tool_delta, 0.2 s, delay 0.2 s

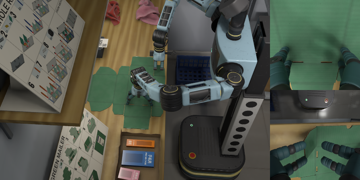R 92 1381 1253, -1 99 -14, -8 -14 -99, 27, tips 19 -24 109, 19 20 107, -19 20 107, -19 -24 109. L -20 1421 1052, 0 100 0, 100 0 -9, 112, tips 18 66 131, 19 -67 131, -19 -67 131, -19 66 131. Base. Camera 2235, -3 78 62, 100 3 0

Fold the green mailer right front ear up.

R498465513485500500506t500499501i500505502m500505502r500500501 L500500509500500500490t500497502i500504502m500506503r500495501 B500500500
